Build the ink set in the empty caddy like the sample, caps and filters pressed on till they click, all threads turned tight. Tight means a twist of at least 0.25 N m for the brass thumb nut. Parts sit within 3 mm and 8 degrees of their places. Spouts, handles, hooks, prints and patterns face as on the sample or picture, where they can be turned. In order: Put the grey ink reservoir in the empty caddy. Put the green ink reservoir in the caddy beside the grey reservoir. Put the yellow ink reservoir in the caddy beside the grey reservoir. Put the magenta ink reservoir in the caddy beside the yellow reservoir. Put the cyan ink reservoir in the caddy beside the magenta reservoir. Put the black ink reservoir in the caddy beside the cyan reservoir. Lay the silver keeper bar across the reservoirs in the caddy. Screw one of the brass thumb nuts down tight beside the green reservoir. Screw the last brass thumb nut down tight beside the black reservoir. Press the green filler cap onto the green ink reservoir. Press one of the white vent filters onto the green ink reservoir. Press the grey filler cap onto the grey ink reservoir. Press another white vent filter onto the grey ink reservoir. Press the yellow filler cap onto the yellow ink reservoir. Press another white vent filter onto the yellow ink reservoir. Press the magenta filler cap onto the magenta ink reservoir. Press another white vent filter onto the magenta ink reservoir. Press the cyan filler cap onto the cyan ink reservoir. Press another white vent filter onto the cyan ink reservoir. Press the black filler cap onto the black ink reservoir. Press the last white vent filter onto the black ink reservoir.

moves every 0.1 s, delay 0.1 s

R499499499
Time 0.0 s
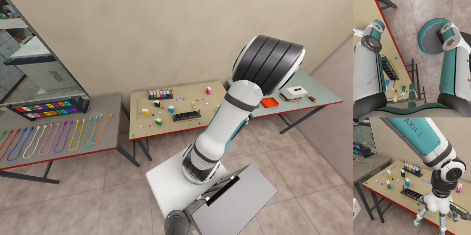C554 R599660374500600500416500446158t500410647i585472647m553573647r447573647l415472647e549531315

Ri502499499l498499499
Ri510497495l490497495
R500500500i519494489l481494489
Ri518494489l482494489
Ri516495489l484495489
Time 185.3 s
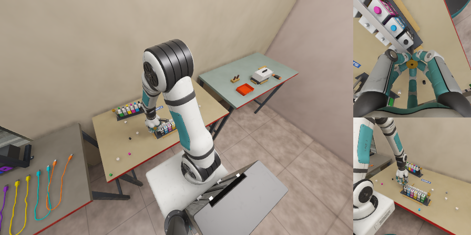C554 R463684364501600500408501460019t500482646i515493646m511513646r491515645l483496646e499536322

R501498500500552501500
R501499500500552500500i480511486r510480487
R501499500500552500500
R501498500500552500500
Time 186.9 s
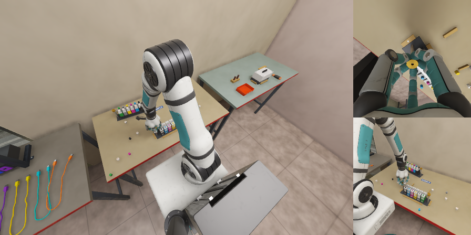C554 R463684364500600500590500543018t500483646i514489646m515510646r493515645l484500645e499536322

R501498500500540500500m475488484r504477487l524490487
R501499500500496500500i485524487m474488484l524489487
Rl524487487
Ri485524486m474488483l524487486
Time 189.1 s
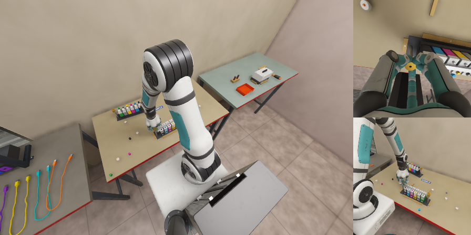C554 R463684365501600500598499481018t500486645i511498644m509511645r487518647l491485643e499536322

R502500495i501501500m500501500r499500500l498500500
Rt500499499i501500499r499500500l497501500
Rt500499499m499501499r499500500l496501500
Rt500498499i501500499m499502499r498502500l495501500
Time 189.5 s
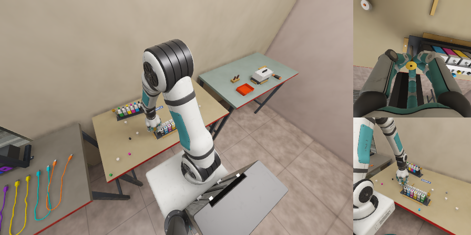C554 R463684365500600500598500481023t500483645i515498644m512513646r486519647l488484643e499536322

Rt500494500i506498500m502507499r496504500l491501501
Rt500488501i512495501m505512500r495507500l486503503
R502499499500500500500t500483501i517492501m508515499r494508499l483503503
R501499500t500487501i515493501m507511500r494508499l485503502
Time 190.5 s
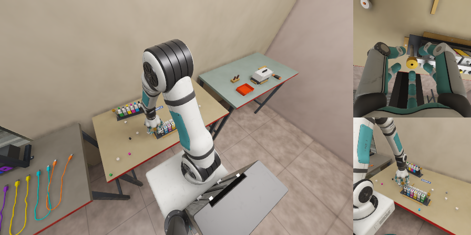C554 R463684364501600500598499481054t500465647i534489647m521529646r480528647l466489646e499536322

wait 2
R501497500
R501495500
R501490500
R502485499
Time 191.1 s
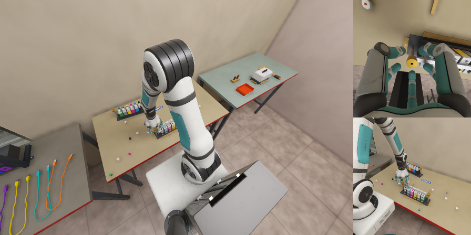C554 R463683364501600500598499481054t500465647i534489647m521528646r480528647l466489646e499535321

R502482499
R501482500
R501486500
R501491500
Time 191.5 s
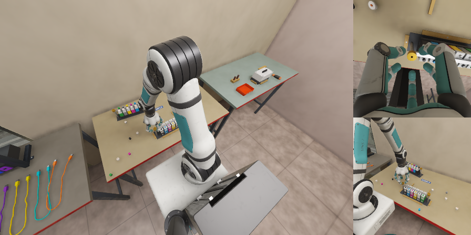C554 R463675364500600500598500481054t500465647i534489647m521528646r480528647l466489646e503532317

hold
hold
hold
R501501500500499501500t500503500i497501500m499498500r501498500l502500500
R502504500500497501500t500505500i495501500m497496500r503496500l504501500
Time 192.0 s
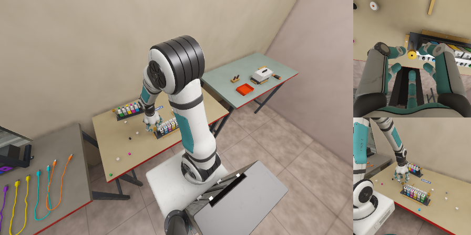C554 R463675364501600500598500481054t500465647i534489647m521528646r480528647l466489646e504532316

R502509499500492500500t500505500i495501500
R502513499500488500500t500505500i495501500m497496500r503496500l504501500
R501516500500491501500t500505500i495502500m497496500r503496500l504501500
R502516500t500505500i495502500r503496500l504501500
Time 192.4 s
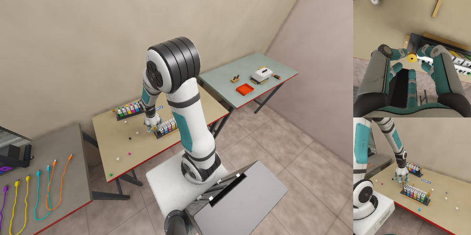C554 R463679364500600500600500493043t500471647i528491647m518524646r483524647l471490646e502533318

R501511500t500505500i495502500m497496500r503496500l504501500
R501506499500500500500t500505500i494502500m497496500r503496500l504501500
Rt500505500i494502500m497496500r503496500l504502500
Rt500505500i494502499m497496500r503496500l504502500
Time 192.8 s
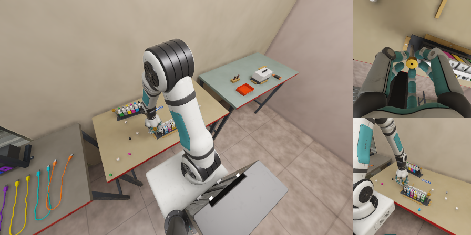C554 R463684364500600500600500494031t500478647i522493647m515520647r486519647l475492646e499536322

R502499500t500505500i494502499m497496500r503496500l504502500
Rt500505500i495502500m497496500r503496500l504501500
Rt500500499i499500500m497496500r503495500l504501500
Rm499499499r501499499l504501500
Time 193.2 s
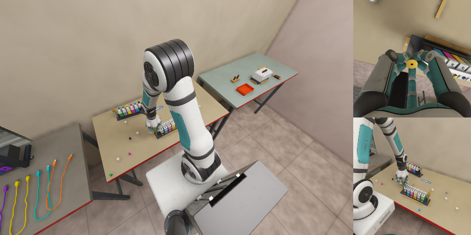C554 R463684364500600500600500494023t500481648i517495647m512516647r489516647l480493646e499536322

Rt500500499i500500499m500500499l504501500
Rt500505498i494502497m496496497r504495497l503501498
Rt500511495i485505492m491488493r509487492l512504493
R501499500500503500500t500514493i481506489m488484490r512483489l516506490
R501499500500506500500i482506490
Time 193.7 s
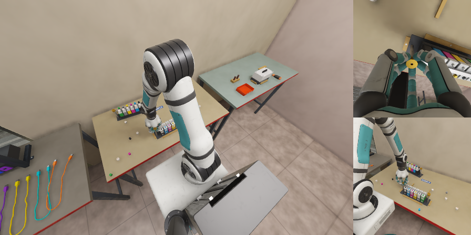C554 R463684364500600500600500494020t500481646i516495646m511514646r490514647l482494646e499536322

R501499499500508500500
R501499499500509500500t500515492i481507488m487484488r512482488l517506489
R501499500500509500500t500516491i478509486m485482486r513480486l519506488
R502499500500509500500t500517490i477510485m484481485r513478485l521505487
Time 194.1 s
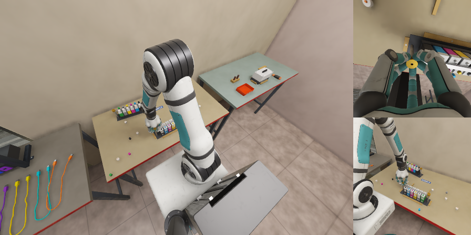C554 R463684364500600500598500480019t500482646i516493646m512513646r492515646l483496645e499536322

R502499500500510500500r512478485
R501499500500510500500i478511485m484482485l521504487
R501499500500509501500m483483486r510477485l521503487
R501498499500509501500i479513485l522502487
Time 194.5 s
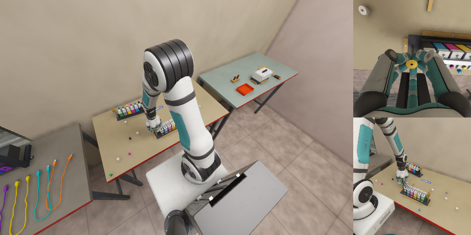C554 R463684364500600500595500469019t500482646i515492646m512512646r493515646l482497645e499536322

R501498499500510500500
R501499500500510500500i480515485m482485486r508476485l522500487
R501499500500509500500
R501498499500507500500i481517485r506474485l523497487
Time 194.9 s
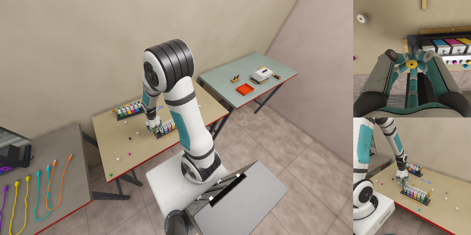C554 R463684364500600500589500455018t500482646i514491646m512511646r494516646l482498645e499536322

R501498499500505500500
Ri481519485m480487486r505473485l524495487
Ri482520484r504473484
hold
Ri482522484m479488486r503472484l524493486
R501498499500505500500
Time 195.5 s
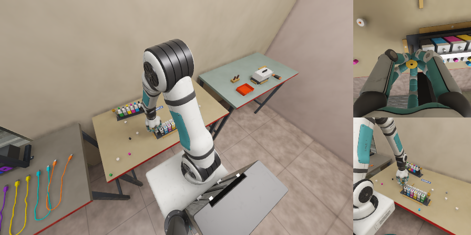C554 R463684364500600500588500452018t500482646i514491646m512511646r494516646l482497645e499536322

R501498499500510500500
R501499499500512501500i483523484m478489486r502471484l525492486
R501499499500511501500
R501498499500508500500l525490485
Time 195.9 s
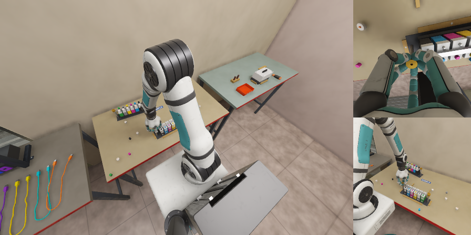C554 R463684364500600500583500444018t500483646i514491646m512511646r494516646l482497645e499536322

hold
Rt501517490m477490486l526490485
hold
Rt501513493i485516488m484490490r503476488l520496489
Rt500504498i495505497m494497497r501492497l507498497
Rt500499500i501500500m500501500r499500500l499500500
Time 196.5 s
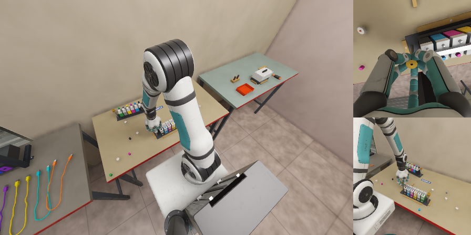C554 R463684364500600500580500440018t500482646i513490646m513511646r495517646l482496645e499536322

Rm500501500r499500500
Ri501501500m499501500r498500500
R501499500t500500499i501502500m499501500r498500500l500499500
Rt500497499i503501499m500503499r497501499l498498499
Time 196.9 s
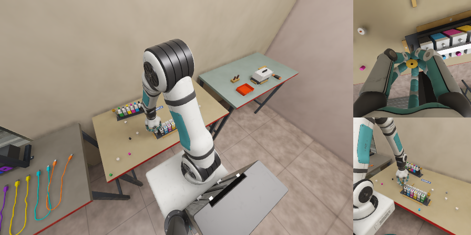C554 R463684364500600500579500438022t500480646i515488646m514512646r495519647l480497646e499536322

Rt500492499i509501499m503508499r491505499l493496500
Rt500489500i515500499m505513499r488509499l488494500
Rt500489501i515500501m506513501r487509500l488494501
Ri509500501m504508501r492505501l492496501
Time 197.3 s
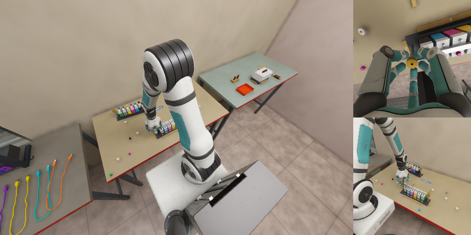C554 R463684364500600500579500438035t500473645i522489645m516518645r488522646l475493645e499536322

Rm502504501l497498501
Rl500500501
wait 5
R502498500
R502497500
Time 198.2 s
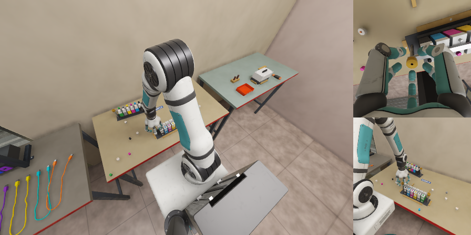C554 R463684364500600500579500438051t500467647i531489646m520527646r480528647l468490647e499536322

R501495499
R501490499
R501484500
R502482500
